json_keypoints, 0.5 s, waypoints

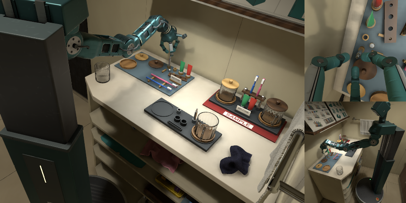R 714 -300 121, 21 -18 -96, -72 64 -28, 28, tips 0 -22 152, 19 11 152, -19 11 152. Base. Camera -616 -427 821, 77 12 -63, 22 -97 8
{"arm": {"points": [688.4, -278.5, 236.6, 730.7, -315.6, 127.9, 696.4, -285.0, 114.7], "thumb": [0.0, -22.2, 152.2], "index": [19.4, 11.2, 151.9], "middle": [-19.1, 11.0, 152.3]}, "base": [0.0, 0.0, 0.000]}

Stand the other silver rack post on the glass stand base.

{"arm": {"points": [688.9, -278.1, 188.2, 732.0, -315.4, 80.0, 697.2, -285.6, 66.4], "thumb": [0.0, -21.8, 151.7], "index": [19.5, 11.2, 151.9], "middle": [-20.0, 11.5, 151.8]}}
